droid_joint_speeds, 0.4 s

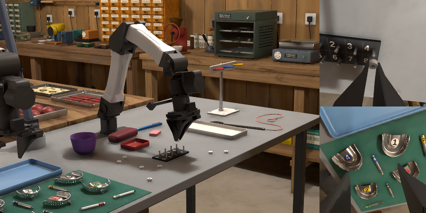R joints 0 22 78 77 89 0, 399 -295 119, 5 2 -100, -2 100 2, 75. L joints -3 18 98 52 90 -1, 415 316 48, 20 0 -98, -2 100 0, 13. Camera 1638 -897 549, -71 66 -22, 68 73 -2

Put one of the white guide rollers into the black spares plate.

[0.00, 0.00, 0.00, 0.00, 0.00, 0.00, 0.00, 0.00, 0.00, 0.06, -0.04, -0.01, -0.01, 0.96]
